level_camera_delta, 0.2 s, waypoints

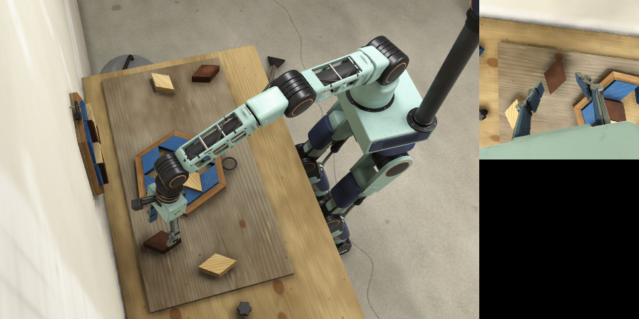R -153 1415 613, -15 98 -11, -63 -1 78, 79. Base. Camera 1509, 4 86 51, 100 -5 0

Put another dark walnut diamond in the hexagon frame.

R497508486498501502500 B500500500
